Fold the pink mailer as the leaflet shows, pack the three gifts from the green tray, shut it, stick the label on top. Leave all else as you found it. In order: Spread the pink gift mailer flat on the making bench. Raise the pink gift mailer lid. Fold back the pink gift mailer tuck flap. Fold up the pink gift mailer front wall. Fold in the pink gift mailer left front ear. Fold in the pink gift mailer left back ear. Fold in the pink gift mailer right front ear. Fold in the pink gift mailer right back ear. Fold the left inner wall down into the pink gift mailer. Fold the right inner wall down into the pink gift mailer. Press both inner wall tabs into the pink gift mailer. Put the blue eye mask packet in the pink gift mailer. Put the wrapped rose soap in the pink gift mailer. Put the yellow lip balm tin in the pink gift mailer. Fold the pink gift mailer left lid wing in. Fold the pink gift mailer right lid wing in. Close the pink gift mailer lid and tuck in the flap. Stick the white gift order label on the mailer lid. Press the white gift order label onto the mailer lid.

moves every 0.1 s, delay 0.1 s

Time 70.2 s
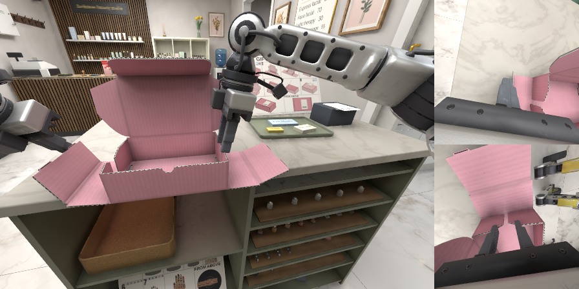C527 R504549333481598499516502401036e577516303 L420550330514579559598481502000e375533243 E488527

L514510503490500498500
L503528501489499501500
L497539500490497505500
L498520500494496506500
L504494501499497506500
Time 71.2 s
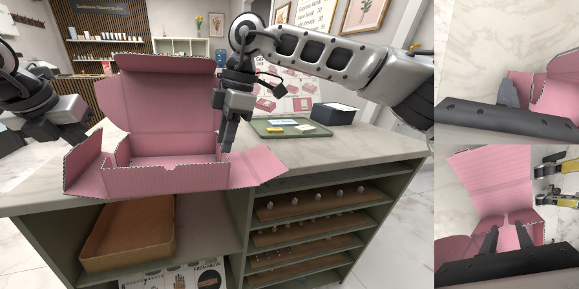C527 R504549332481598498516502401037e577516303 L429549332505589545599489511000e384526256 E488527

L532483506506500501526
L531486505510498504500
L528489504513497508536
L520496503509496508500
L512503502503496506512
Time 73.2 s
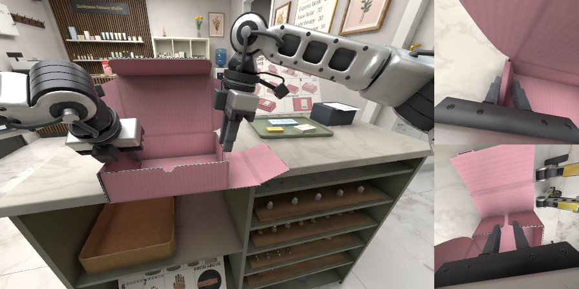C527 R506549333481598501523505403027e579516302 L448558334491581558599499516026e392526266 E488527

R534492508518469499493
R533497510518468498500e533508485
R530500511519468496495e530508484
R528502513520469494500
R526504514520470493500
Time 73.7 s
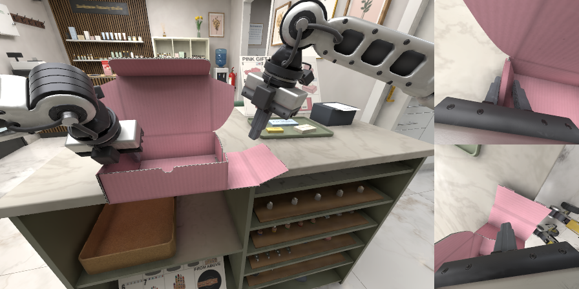C527 R524545337478595522572531438000e596519295 L448559334491580559599499515026e391526266 E488527

R523506515520471492500
R521508516520471491500
R520511517521471491500
R518515516520472491500
R513526513517477493500
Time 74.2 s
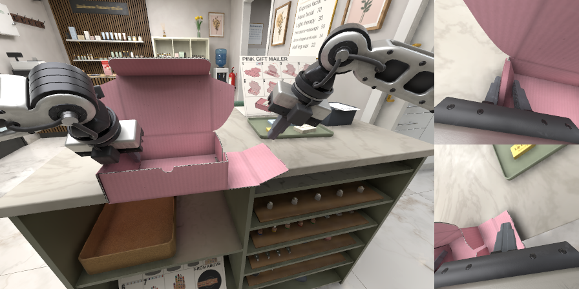C527 R537549346473585545595530500000e609528286 L448559334491580559599499515026e391526266 E488527

R507533509512483495500
R503523504507491497500
R500508501502497499500
R500501500
hold
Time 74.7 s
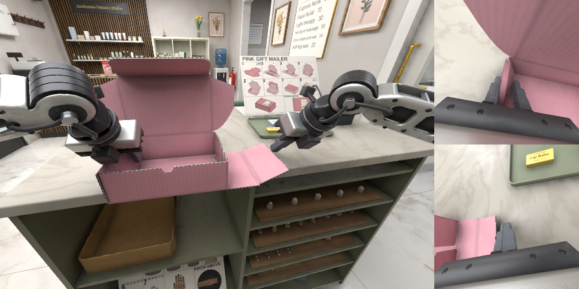C527 R541560350467578553593519530000e615536279 L448559334491580559599499515026e391526266 E488527

R499501500
R495505499500501499500
R491506498
R486491497500501499500
R482474497e488485513
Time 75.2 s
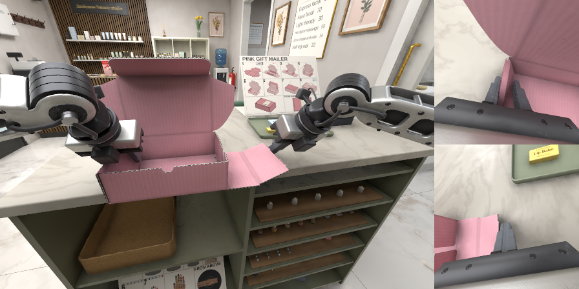C527 R538561349468579552594519529000e614535281 L448559334491580559599499515026e391526266 E488527

R476471496
R473477496
R471485495497499500500
R472492495494499501500
R478501497491499500500
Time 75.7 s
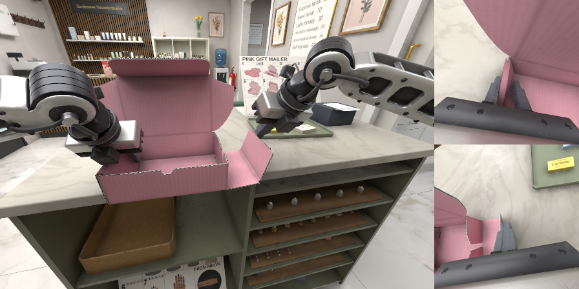C527 R525549347469580551594519528000e606528289 L447559334491580559599500516026e391526266 E488527

R487510499490499498500
R497527500490501495500
R503539501492503493500
R502521501497504492500
R497495499501503494500e489487504
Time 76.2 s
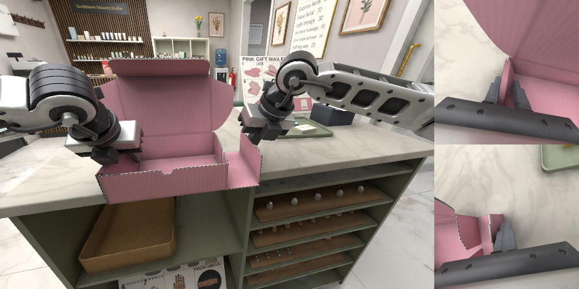C527 R522560346476590538596516523000e598528296 L447559334491580559599500516026e391526266 E488527

R493478499503502497500e488483503
R489473498
R484472498
R480474497501499500500
R475478496503500501500
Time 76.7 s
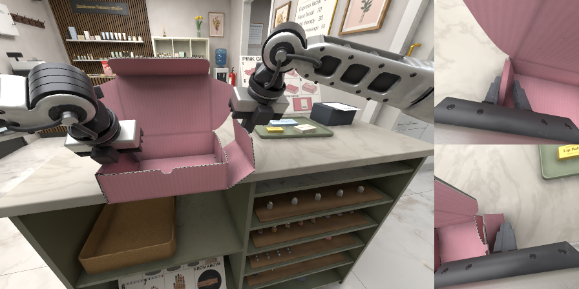C527 R516548345481590540597511521000e592521298 L447559334491580559599500516026e391526266 E488527

R471483495506500501526
R471487495511502499500
R474490495515504497540
R481496496511504495500
R488503498505504495511
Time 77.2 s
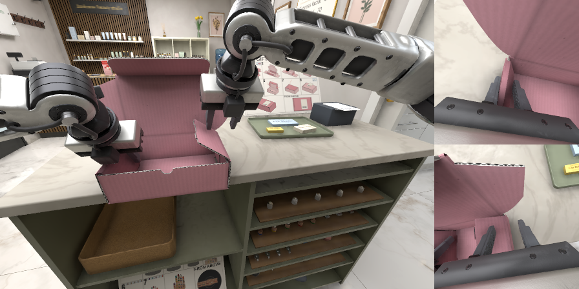C527 R502540343486582556598504519049e580513301 L447559334491580559599500516026e391526266 E488527

R495509500
R499513500
R500515500
R500515500
R501514501
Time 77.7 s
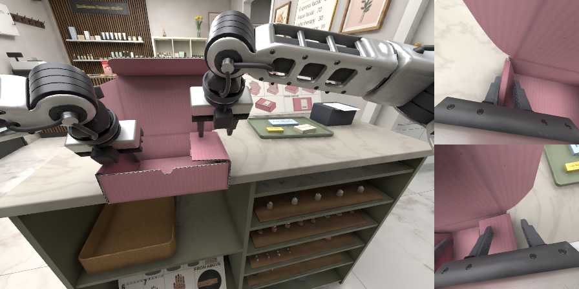C527 R500546342490581558599500516060e576513303 L447559334491580559599500516026e391526266 E488527

R501513501499500499493
R499514500
R498516500500500500491
R498518500
R500518501500500499491
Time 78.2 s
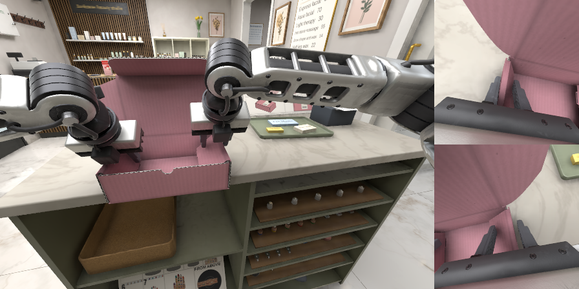C527 R499553342490581558599501516044e576516304 L447559334491580559599500516026e391526266 E488527

R501516501
R501512500499500500490
R502508501
R502505501
R502504501500500499497
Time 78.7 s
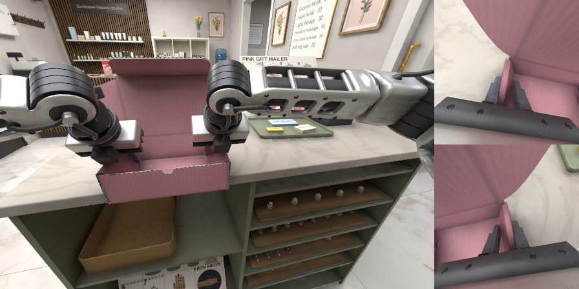C527 R499559342490581558599501516027e577519305 L448559334491580559599499515026e391526266 E488527

R502503501e500497499
R502503501500500499496
R502503501499501499509
R502503501499501498490
hold
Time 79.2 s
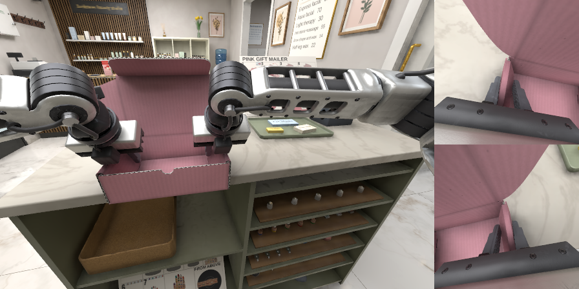C527 R499559342489581558599501516026e577519304 L448559334491580559599499515026e391526266 E488527

R502503501500500499506 L499501500499500500496
R506503502 L496501500
R510503502 L492501499
R514503503 L488501498
R517503504 L484500498
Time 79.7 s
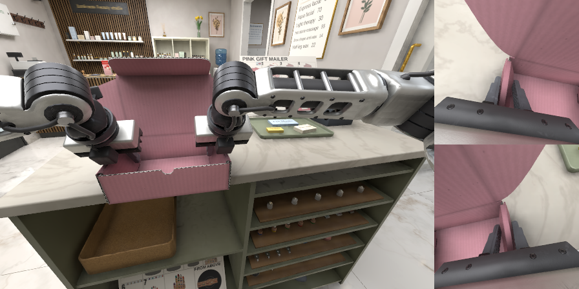C527 R500559342488580558598502518026e579519304 L447559334494581559599498514025e390527265 E488527

R517502505 L482501499500498503507
R516502504 L484501499
L487501499
R510502503 L488501500
R510502504 L489502500499498502500
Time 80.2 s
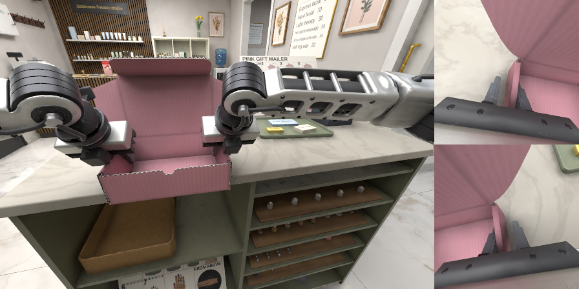C527 R504559343488581558598502517027e582520303 L444559333493580559599498514027e388527263 E488527

hold
hold
R511500504 L488499500
R512498504 L487497500
R512497504 L487497500
R513498505 L486498500
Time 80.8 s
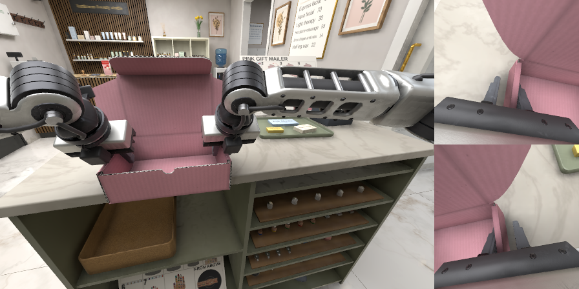C527 R504558342489581558598501517028e582519303 L444559333492581559599499515028e388527263 E488527

R512501505 L486500500
R512502504 L486502500500499501490
R512502504
R512501505500501499490
L486500500499499501496
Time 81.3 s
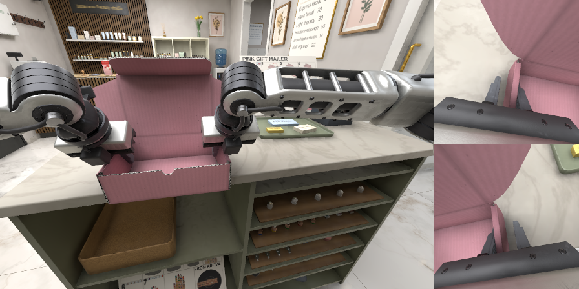C527 R504559342490581558599500517029e581519303 L444559333492580559599499514026e388527263 E488527

R513500505500502499496
hold
R512501505500501500500 L487500499
hold
hold
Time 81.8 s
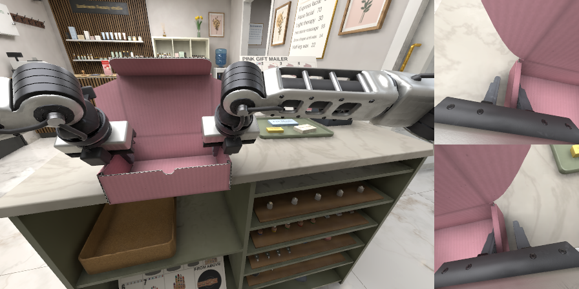C527 R504559343490581558599500517029e581519303 L444559333491581559599500515028e389527263 E488527

R512500505500501499504 L487500500500499499504
hold
R511501505500501500490
hold
R512500505500502499497 L486500500499499500490
hold
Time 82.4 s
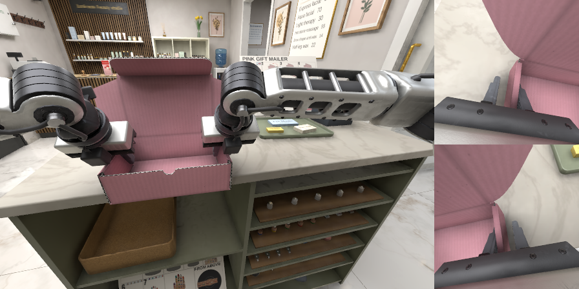C527 R504559343490581558599500517026e581519303 L444559333491580559599500515027e389527263 E488527

L486500500500499500497
R512501505500501500500
hold
hold
L487500500
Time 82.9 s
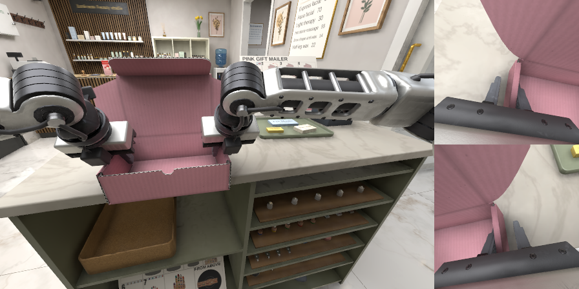C527 R504559343490581558599500517029e581519303 L444559333491580559599500515025e389527263 E488527

R510504504 L489503500
R507508504 L492507500
R507512504499501499504 L492511501
R507515504 L492514501499500500500
R507516503 L493515501
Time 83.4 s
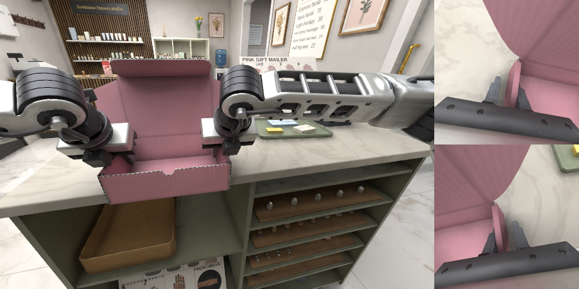C527 R504560343490581558599500516026e581520304 L444560334491580559599500516026e389528264 E488527

R506514504 L494515501
R505515503 L494515501499500500506
R505516504 L494516502
hold
hold
